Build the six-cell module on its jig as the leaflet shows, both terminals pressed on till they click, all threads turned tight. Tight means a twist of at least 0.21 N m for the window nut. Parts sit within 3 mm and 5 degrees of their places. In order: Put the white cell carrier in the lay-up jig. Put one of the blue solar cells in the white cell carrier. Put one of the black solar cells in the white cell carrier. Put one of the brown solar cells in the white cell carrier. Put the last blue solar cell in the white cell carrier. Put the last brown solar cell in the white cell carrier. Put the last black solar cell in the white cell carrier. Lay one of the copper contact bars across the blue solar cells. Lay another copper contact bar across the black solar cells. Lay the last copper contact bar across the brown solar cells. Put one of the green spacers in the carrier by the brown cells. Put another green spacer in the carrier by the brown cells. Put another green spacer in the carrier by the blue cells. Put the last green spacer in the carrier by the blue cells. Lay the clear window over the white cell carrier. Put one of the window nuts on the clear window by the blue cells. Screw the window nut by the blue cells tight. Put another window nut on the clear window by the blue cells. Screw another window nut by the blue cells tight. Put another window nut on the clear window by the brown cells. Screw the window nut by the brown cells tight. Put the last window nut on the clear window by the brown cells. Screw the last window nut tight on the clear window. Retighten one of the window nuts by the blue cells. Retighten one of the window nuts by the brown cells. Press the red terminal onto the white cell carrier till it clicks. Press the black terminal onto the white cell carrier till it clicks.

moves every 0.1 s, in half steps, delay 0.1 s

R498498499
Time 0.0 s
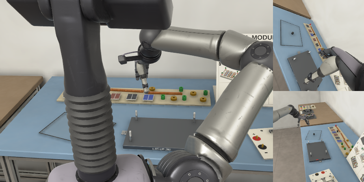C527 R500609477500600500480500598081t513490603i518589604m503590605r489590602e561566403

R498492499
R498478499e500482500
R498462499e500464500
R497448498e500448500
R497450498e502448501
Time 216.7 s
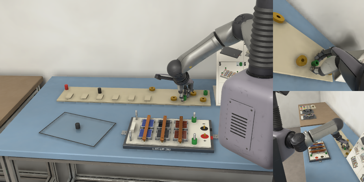C527 R544668563502600503555496583020t513523605i520555606m505556606r491534556e588582521

Rt500505500i500494500m500494500
Ri500494500m500494500
Rt500503499i499498499m500498499
Rt501508497i499497498m500498498r500500499
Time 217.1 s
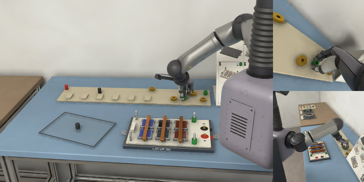C527 R544668563502600503555496583012t513526605i521551606m505550606r491534556e588582521

Rt501512496i499497498m500497497r500500497
Rt501510497
Ri499495499
Rm500496499r500500498
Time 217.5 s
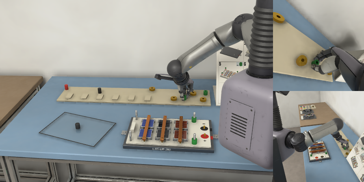C527 R544668563502600503555496583011t513528604i520552605m505551605r491534553e588582521

Rr500500498
hold
Ri499494498r500500498
hold
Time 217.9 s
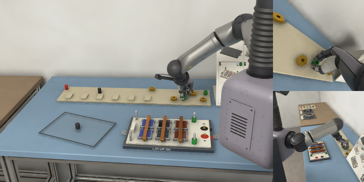C527 R544668563502600503555496583011t513528604i520551606m505551605r491534551e588582521

R499494497r500501498
R499476497
R498450496
R492414490r500501498
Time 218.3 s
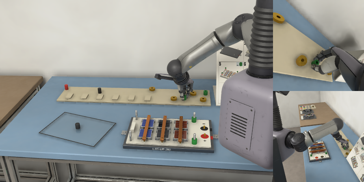C527 R544667563502600503555496583011t513528604i520551605m505550605r491535549e589580520

R483390476500498500500
R460394445500492500500e513450485
R437416412500486500500
R418450387500482500500
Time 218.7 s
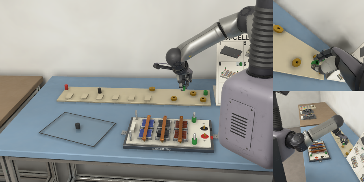C527 R541652559502600503553497585011t513528604i520551605m505550605r491536547e591573518

R405476373500480500500
R400490367498478499500
R399498365498478499500
R400498363498478499500
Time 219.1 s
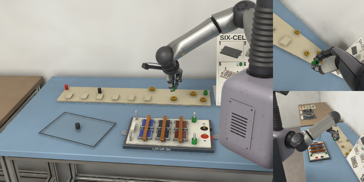C527 R526648540502600503544496590011t513528604i520551605m505550605r491536547e580569515

R400500363500478500500
R399500362500478500500
R398500363500478500500
R400500363500478500500
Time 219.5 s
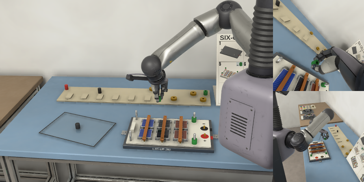C527 R510648519501600504533496594011t513528604i520551605m505550605r491536547e564568508

R400500363500478500500
R402500367499478502500
R408502376499480502500
R431518403499484502500
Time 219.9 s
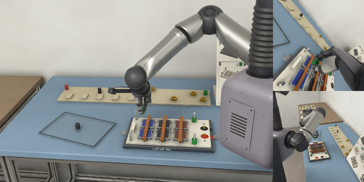C527 R495648499501600504522496598011t513528604i520551605m505550605r491536547e549571498

R454532436
R480532466500494500500
R492520487
Rt499509497
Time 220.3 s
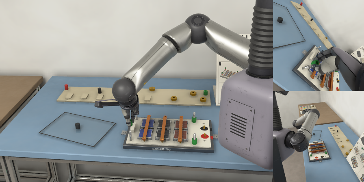C527 R487652488501600504516496599011t513528604i520551605m505550605r491536547e543574493

hold
hold
hold
hold
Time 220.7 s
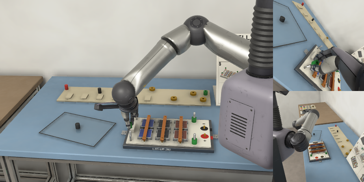C527 R487652488501600504515496599011t512528604i520551605m505551605r491536547e543574493

hold
hold
R501508496502500501500t501509498
R502514494
R502518494503500499500
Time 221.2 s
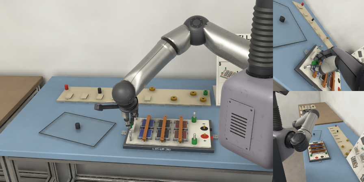C527 R487653488500600504515496599011t512527604i520551605m505551605r491536547e542575493

R502514497
R501510498
R501510498
R499518497
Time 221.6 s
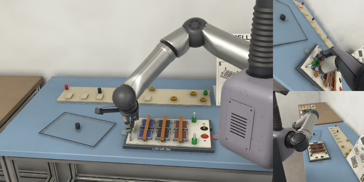C527 R487656488501600505516495599011t512527605i520551605m505551605r491536547e542576492

R499530497
R501540498
R501546498
R501544498
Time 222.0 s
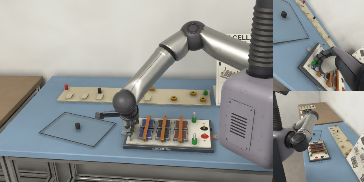C527 R487661488501600505515495599011t512527605i520551605m505551605r491536547e540579492

R501534498
R500522500t502509497
hold
hold
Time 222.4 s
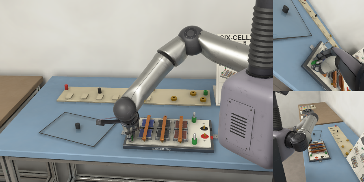C527 R487666488501600505516495599011t513528604i520551605m505550605r491536547e539582491

hold
hold
Rt500504499i500497499m500498499
Rt499500500i500499500m500499500
Rt500499500i500502500m500502500
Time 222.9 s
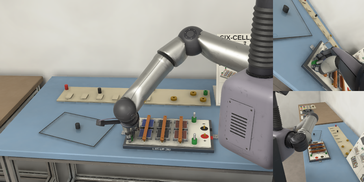C527 R487666488501600505516495599011t513527604i520551605m505551605r491536547e539582491

Rt500498500i500503500m500503500
Rt500497500i500504500m500504500
Rt500495500i500505500m500506500r500499502
R501498498t500496500r500499504
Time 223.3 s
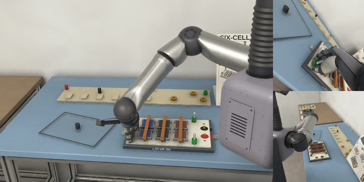C527 R487666488501600505516495599018t513524605i520555606m505554606r491536547e539582491

Rr500498505
Rr500499505
Rr500500504
Rr500500503
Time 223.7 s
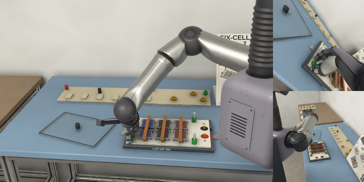C527 R487666488501600505516495599025t512521605i520558606m505558606r491534553e539582491

hold
hold
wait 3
R501474498
R503444499
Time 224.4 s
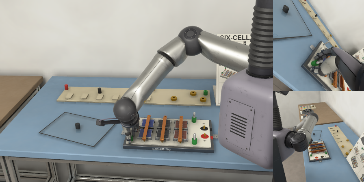C527 R487664488501600505516495599025t512521605i520558606m505558606r491534555e539582492

R515408513e536446522
R533390533
R565410567500498500500
R595444598500496500500
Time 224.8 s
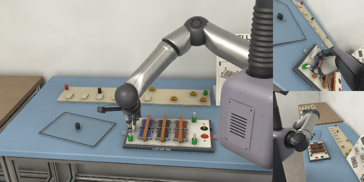C527 R491651492501600505515495599025t512521605i520558606m505558606r491534555e547572496

R618476621
R629492630500496500500
R632496633498496499500
R633498631498496499500
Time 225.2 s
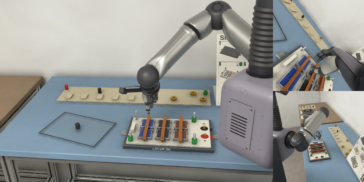C527 R510648512500600505513495599025t512521605i520558606m505558606r491534555e567566509

R631498630498496499500
R631500630500496500500e662510537
R630500632500496500500e665520525
R630500632500496500500e663530513
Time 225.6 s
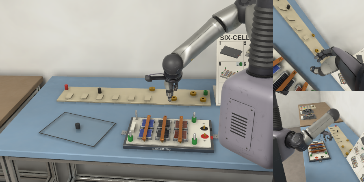C527 R530648533500600504511496599025t512521605i520558606m505558606r491534555e593566515

R630498632500496500500e658536500
R630498632501496498500e648544490
R630498632501496498500
R628504628501496498500
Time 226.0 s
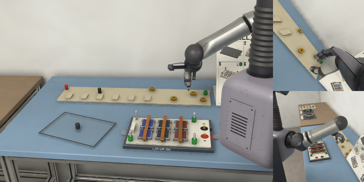C527 R553648556500600504508496600025t512521605i520558606m505558606r491534555e616572515

R618528618500496500500
R600554601500496500500
R568574567
R538578536501498498500
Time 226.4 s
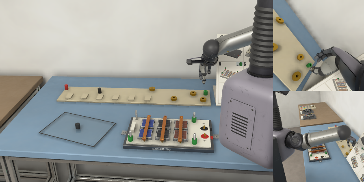C527 R567654570500600503506497600025t512521605i520558606m505558606r491534555e628580513

R514558512
R503534502
hold
hold
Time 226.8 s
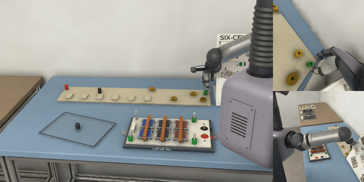C527 R569662572500600503506497600025t512521605i520558606m505558606r491534555e626582514

hold
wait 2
R497514501500510500500
R496530502500518500500
R495538504500518500500
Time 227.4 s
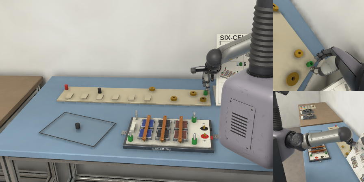C527 R569663572500600503508497600025t512521605i520558606m505558606r491534555e624582515

R496536502
R497522501
R499512497
hold
